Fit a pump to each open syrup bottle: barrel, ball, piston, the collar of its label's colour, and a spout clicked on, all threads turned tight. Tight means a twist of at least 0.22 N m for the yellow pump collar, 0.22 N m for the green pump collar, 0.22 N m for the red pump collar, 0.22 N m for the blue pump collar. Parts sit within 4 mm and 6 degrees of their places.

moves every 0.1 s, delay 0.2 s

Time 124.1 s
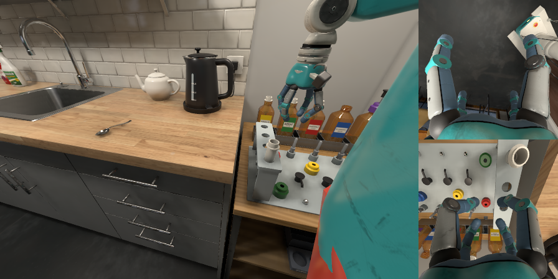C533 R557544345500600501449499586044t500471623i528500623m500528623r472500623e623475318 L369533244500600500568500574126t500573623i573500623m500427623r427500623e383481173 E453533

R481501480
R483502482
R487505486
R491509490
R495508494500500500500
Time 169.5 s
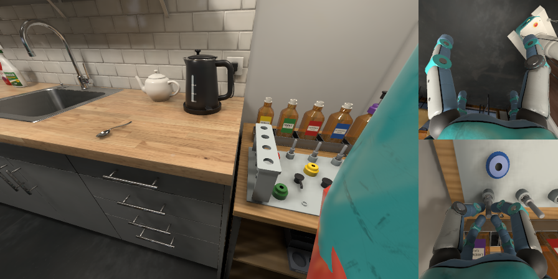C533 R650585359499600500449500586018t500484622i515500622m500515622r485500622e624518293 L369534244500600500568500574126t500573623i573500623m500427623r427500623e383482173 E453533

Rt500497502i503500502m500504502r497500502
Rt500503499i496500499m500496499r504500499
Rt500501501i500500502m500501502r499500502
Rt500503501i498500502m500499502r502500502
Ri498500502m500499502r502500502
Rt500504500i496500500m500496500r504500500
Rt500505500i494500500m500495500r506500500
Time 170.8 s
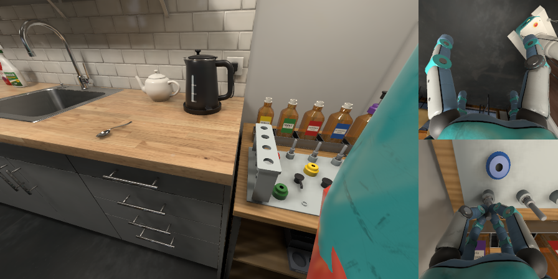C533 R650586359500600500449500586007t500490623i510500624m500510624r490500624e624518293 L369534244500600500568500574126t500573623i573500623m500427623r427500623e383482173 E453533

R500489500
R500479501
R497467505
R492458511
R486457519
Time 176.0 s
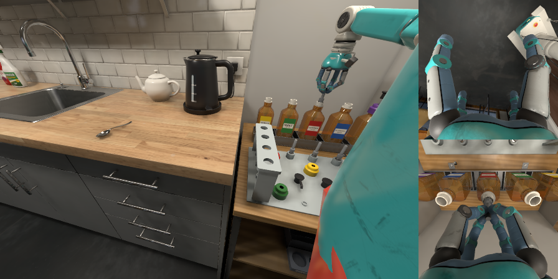C533 R615544400500600500449500586005t500491623i509500623m500509623r491500623e610497328 L369534244500600500568500574126t500573623i573500623m500427623r427500623e383482173 E453533

Rt500499500i501500500m500501500r499500500
R501499500t500498500i502500500m500502500r498500500
Rt500497500i503500500m500503500r497500500
Rt500496500i504500500m500504500r496500500
Rt500493500i509500499m500507499r492500499
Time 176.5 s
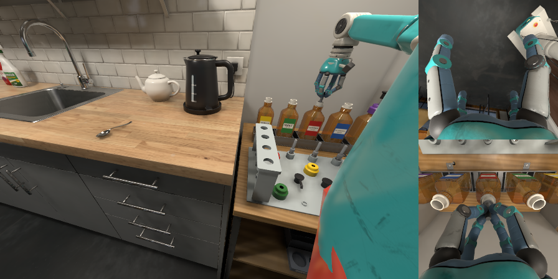C533 R615547400500600500449500586009t500489623i511500624m500511623r489500624e610499328 L369534244500600500568500574126t500573623i573500623m500427623r427500623e383482173 E453533

Rm500506499
Ri506500500m500505500r495500500
hold
R500497499i501500500
R500489499t500499500
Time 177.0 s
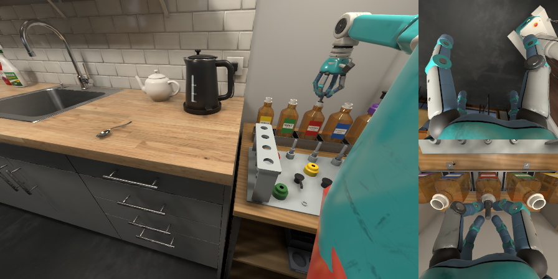C533 R615547400500600500449500586023t500482623i519500623m500518623r481500623e610499328 L369534244500600500568500574126t500573623i573500623m500427623r427500623e383482173 E453533

R501480497
R505480485
R510487471
R513507463499499501500
R513526462i499500500
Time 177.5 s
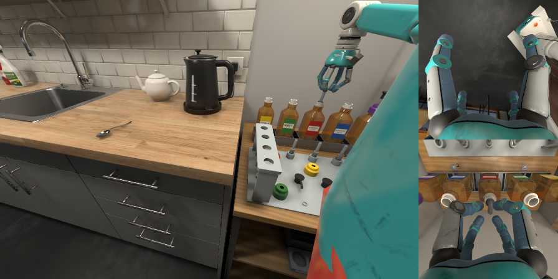C533 R616540396500600501449500586024t500481623i519500623m500519623r481500623e613497326 L369535244500600500568500574126t500573623i573500623m500427623r427500623e383482173 E453533

R512538465
R512541467
R511541468
R511542469
R511543471
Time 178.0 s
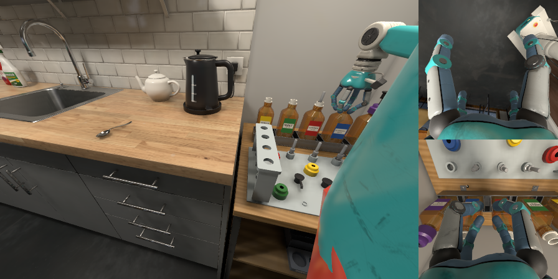C533 R623556377500600500449500586025t500481623i519500623m500519623r481500623e623508307 L369534244500600500568500574126t500573623i573500623m500427623r427500623e383482173 E453533

R509541475
R506532483
R503522491
R501511497
R500504499
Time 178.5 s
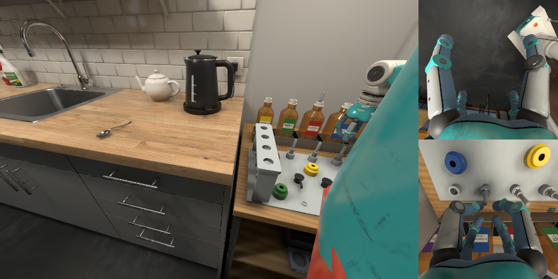C533 R628577365500600500449500586025t500481623i519500623m500519623r481500623e624517293 L369534244500600500568500574126t500573623i573500623m500427623r427500623e383482174 E453533

hold
hold
R503505500t500502500i498500500m500498500r503500499
R505513499t500503499i495500498m500495498r506500498
R504515499t500502500i498500500m500498500r502500500
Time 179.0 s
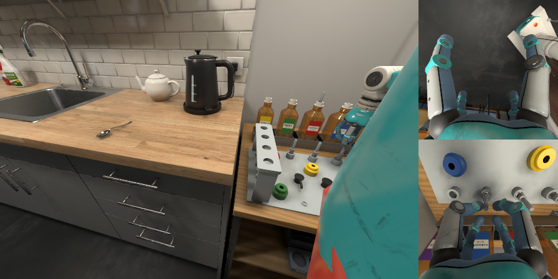C533 R628579364500600500449500586025t500481623i518500623m500519623r481500623e624519293 L369534244500600500568500574126t500573623i573500623m500427623r427500623e383482173 E453533

R501513500t500502500i496500499m500496499r504500499
R500507500t500500501i501500501m500501501r499500501
R500502500t500502500i497500499m500497499r504500499
Rt500500501i502500501m500502501r498500501
Rt500503501i497500501m500497501r503500501
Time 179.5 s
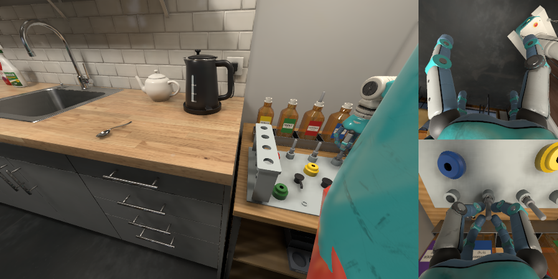C533 R629586364500600500449500586018t500484623i515500622m500515622r485500623e622521293 L369534244500600500568500574126t500573623i573500623m500427623r427500623e383482173 E453533

Rt500504500i497500501m500497501r503500501
Rt500506500i496500500m500496500r505500500
Rt500506500i494500500m500494500r506500500
Rt500505500i495500500m500495500r506500500
Rt500506500i495500500m500495500r506500500
Rt500503498i496500497m500496497r504500497
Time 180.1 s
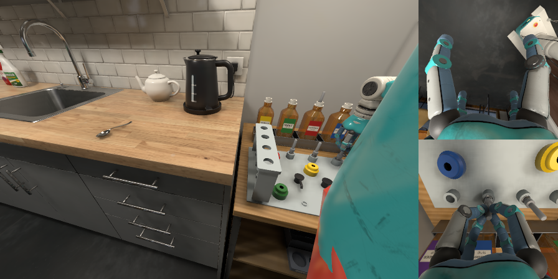C533 R629586364500600500449500586008t500490624i511500624m500511624r489500624e622521293 L369534244500600500568500574126t500573623i573500623m500427623r427500623e383482173 E453533

Rt500506496i491500494m500491494r509500494
R500498499t500509494i487500492m500487492r513500491
R500489500i488500493
R500478501
R496466506r511500494
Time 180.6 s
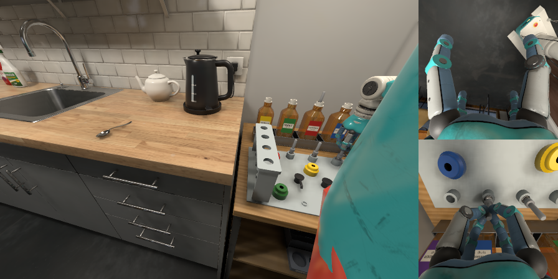C533 R629585364500600500449500586005t500492623i509500623m500510623r491500623e622521293 L369534244500600500568500574126t500573623i573500623m500427623r427500623e383482173 E453533

R491458512
R485457520
R480459526
R478460529
R478461529
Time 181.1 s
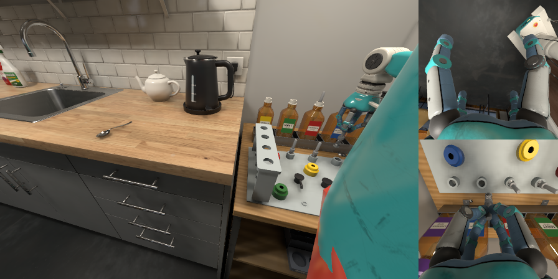C533 R624566371500600500449500586005t500492623i509500623m500510623r491500623e625514297 L369534244500600500568500574126t500573623i573500623m500427623r427500623e383482174 E453533

R479462529
R479461529e490477532
R479461529e490470532
R478462529e488466532
R477464531e483466532
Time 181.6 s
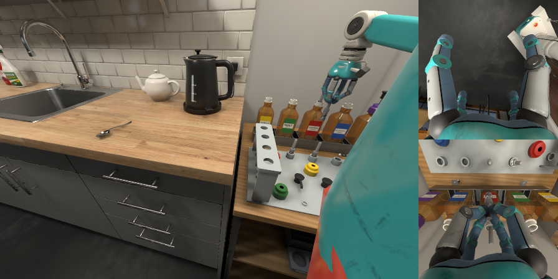C533 R612545387500600500449500586005t500492623i509500623m500510623r491500623e620504314 L369534244500600500568500574126t500573623i573500623m500427623r427500623e383482173 E453533

R476468533501501500500
R475476535
R475486534e465483533
R481494527e470488525
R487500519e477496516
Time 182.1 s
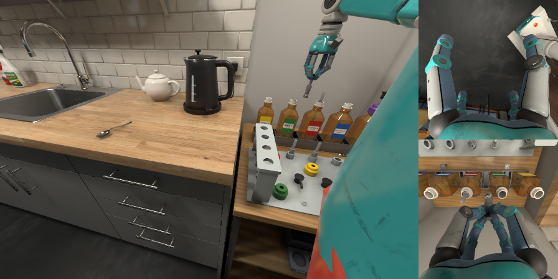C533 R598530404500600500449500586005t500492623i509500623m500510623r491500623e609489332 L369534244500600500568500574126t500573623i573500623m500427623r427500623e383482173 E453533

R493502509e487501508
Re496501502
hold
hold
R498503493
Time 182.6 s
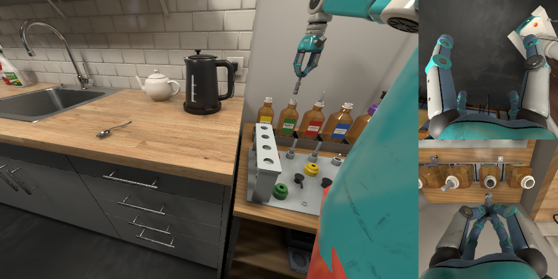C533 R593531411500600500449500586005t500492623i509500623m500510623r491500623e598486340 L369534244500600500568500574126t500573623i573500623m500427623r427500623e383482173 E453533

R494506486
R495508485
R497507490
R498507495
R499507498
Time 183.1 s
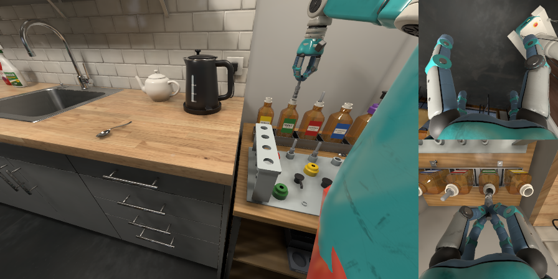C533 R591533407500600500449500586005t500492623i509500623m500510623r491500623e603488336 L369534244500600500568500574126t500573623i573500623m500427623r427500623e383482174 E453533

R500504499
hold
hold
hold
R500505500
R500512500
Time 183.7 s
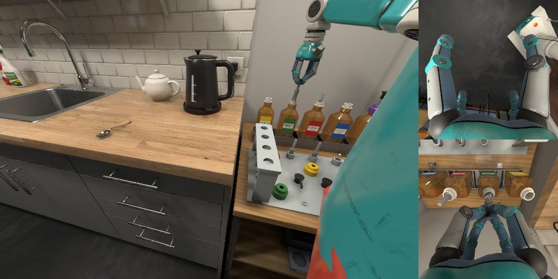C533 R591536406500600500449499586005t500492623i509500623m500510623r491500623e604490335 L369534244500600500568500574126t500573623i573500623m500427623r427500623e383482173 E453533

R501517500
R501519500
R500517499
R500513500t500506497i492500496m500491496r509500496
R501506500t500502499i497500499m500497499r503500499
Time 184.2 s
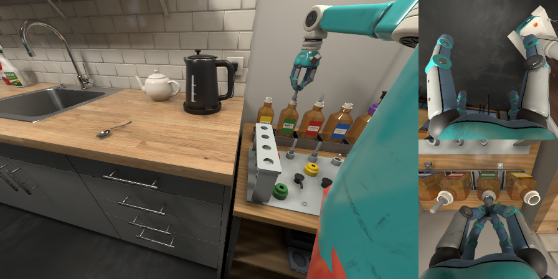C533 R591543406500600500449500586005t500492623i509500623m500510623r491500623e603494335 L369534244500600500568500574126t500573623i573500623m500427623r427500623e383482173 E453533

Rt500499500i501500500m500501500r499500500
Rt500498500i502500500m500502500r498500500
Rt500497499i503500499m500503499r497500499
Rt500496499i504500499m500504499r496500499
R500499499t500492500i508500500m500508500r492500500
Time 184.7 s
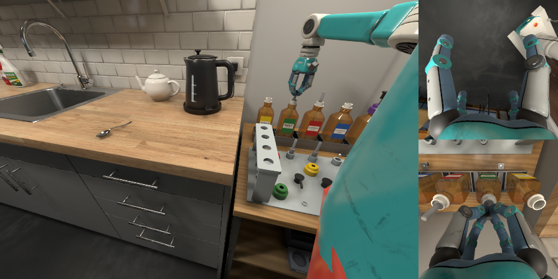C533 R591547406500600500449500586008t500490624i511500623m500512623r489500624e603496335 L369534244500600500568500574126t500573623i573500623m500427623r427500623e383482173 E453533

Rm500506500
hold
Rt500498500m500502500
R501497500
R501488500
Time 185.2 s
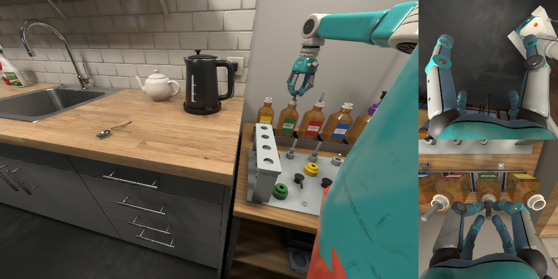C533 R591547406500600500449499586023t500482623i519500623m500518623r481500623e603496335 L369534244500600500568500574126t500573623i573500623m500427623r427500623e383482173 E453533

R503479498t500501500i499500500r502500499
R514477488502500499500m500499500r501500500
R526481477504500499500t500503500i497500500m500497500r503500500
R536490469506500499500t500503498i496500498m500496498r505500498
R541499467507500498500t500502500i497500500m500498500r503500500e539506457
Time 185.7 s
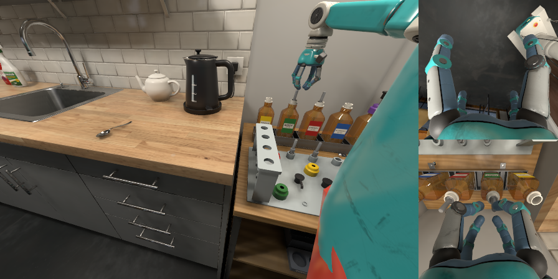C533 R595539403501600503449498586023t500482623i519500623m500519623r482500623e607492333 L369535244500600500568500574126t500573623i573500623m500427623r427500623e383482173 E453533

R542509466507500498500t500502499i497500499m500497499r504500498e534515453
R541517468508500498500t500505498i493500497m500493497r507500497
R537525471508500498500t500499500i499500500m500501500r501500500
R534533473508500498500t500502500i496500499m500497499r504500499
R530540476507500498500t500498502i503500502m500502502r496500502
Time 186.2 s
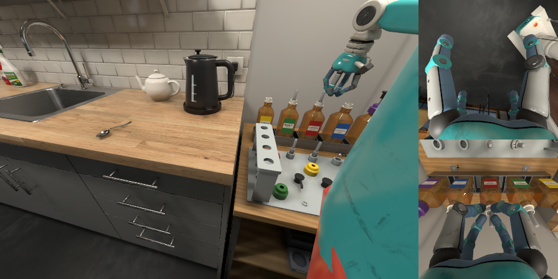C533 R616543387504598517449487585013t500487621i513500621m500513621r488500621e626496310 L369534244500600500568500574126t500573623i573500623m500427623r427500623e383482173 E453533

R526543478507500498500t500501500i499500500m500499500r501500500
R525544480507500498500t500499501i502500502m500501502r497500502
R525545480508500499500r498500501
R524546483507500499500i502500501
R523548487506500498500
